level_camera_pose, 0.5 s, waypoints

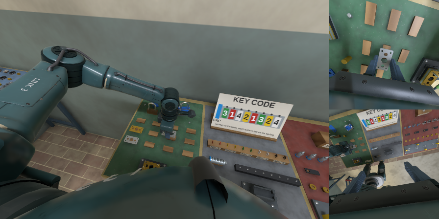R 312 38 159, 0 100 0, 97 0 -24, 110. L 19 510 321, 0 100 1, -25 1 -97, 33. Base. Head 14 48. Camera 1409, 0 74 67, 100 0 0
R578509290500600500597500476110 L505627330500600501475501403033 B500500500 E500500

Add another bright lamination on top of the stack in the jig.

L492620303500600501475501403000 B501500500
